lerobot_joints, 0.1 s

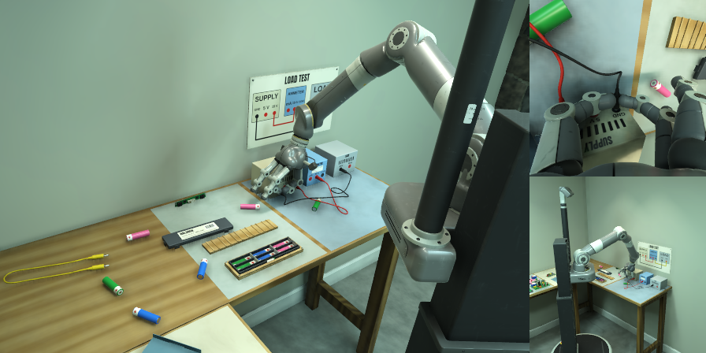R joints -13 59 25 87 -15 46 -107, 528 386 34, -20 27 -94, -54 77 34, 3, tips 0 -15 159, 30 97 175, 0 11 161, -30 95 176. Torso joints 835. Base. Camera -712 508 753, 88 -5 -47, -2 -100 6
{"j1.pos": -13.0, "j2.pos": 59.3, "j3.pos": 25.4, "j4.pos": 87.4, "j5.pos": -15.0, "j6.pos": 45.6, "j7.pos": -107.5, "grip.pos": 2, "thumb_x.pos": 0.0, "thumb_y.pos": -15.1, "thumb_z.pos": 159.1, "index_x.pos": 30.3, "index_y.pos": 96.5, "index_z.pos": 175.4, "middle_x.pos": 0.0, "middle_y.pos": 11.5, "middle_z.pos": 161.0, "ring_x.pos": -30.3, "ring_y.pos": 94.9, "ring_z.pos": 176.0, "t1.pos": 835.2, "forward.pos": 0.0, "left.pos": 0.0, "turn_left.pos": 0.0}

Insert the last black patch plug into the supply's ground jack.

{"j1.pos": -13.3, "j2.pos": 59.9, "j3.pos": 25.3, "j4.pos": 85.7, "j5.pos": -15.4, "j6.pos": 46.5, "j7.pos": -107.8, "grip.pos": 0, "thumb_x.pos": 0.0, "thumb_y.pos": 8.4, "thumb_z.pos": 141.7, "index_x.pos": 30.3, "index_y.pos": 94.2, "index_z.pos": 175.8, "middle_x.pos": 0.0, "middle_y.pos": -23.7, "middle_z.pos": 132.7, "ring_x.pos": -30.3, "ring_y.pos": 95.0, "ring_z.pos": 175.9, "t1.pos": 835.2, "forward.pos": 0.1, "left.pos": 0.0, "turn_left.pos": 0.0}
